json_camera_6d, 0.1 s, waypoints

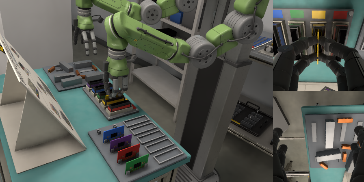R -243 -208 1181, -9 86 51, 54 47 -70, 126, tips 18 -74 147, 18 74 147, -18 74 147, -18 -74 147. L -81 10 919, -10 85 52, 53 49 -69, 0, tips 18 6 146, 18 -9 146, -18 -8 146, -18 7 146. Base. Camera 542, 10 -86 -51
{"right": {"position": [-0.243, -0.208, 1.181], "rotation": [0.837, -0.209, 0.507, 0.540, 0.472, -0.697], "gripper": 0.126, "thumb": [0.018, -0.074, 0.147], "index": [0.018, 0.074, 0.147], "middle": [-0.018, 0.074, 0.147], "ring": [-0.018, -0.074, 0.147]}, "left": {"position": [-0.081, 0.010, 0.919], "rotation": [0.843, -0.204, 0.498, 0.529, 0.487, -0.695], "gripper": 0.000, "thumb": [0.018, 0.006, 0.146], "index": [0.018, -0.009, 0.146], "middle": [-0.018, -0.008, 0.146], "ring": [-0.018, 0.007, 0.146]}, "base": [0.000, 0.000, 0.000]}

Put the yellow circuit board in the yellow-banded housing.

{"right": {"position": [-0.244, -0.208, 1.182], "rotation": [0.836, -0.208, 0.507, 0.540, 0.472, -0.697], "gripper": 0.126, "thumb": [0.018, -0.074, 0.147], "index": [0.018, 0.074, 0.147], "middle": [-0.018, 0.074, 0.147], "ring": [-0.018, -0.074, 0.147]}, "left": {"position": [-0.080, 0.009, 0.919], "rotation": [0.843, -0.204, 0.498, 0.529, 0.487, -0.695], "gripper": 0.000, "thumb": [0.018, 0.008, 0.145], "index": [0.018, -0.010, 0.145], "middle": [-0.018, -0.009, 0.145], "ring": [-0.018, 0.008, 0.145]}, "base": [0.001, -0.001, 0.000]}
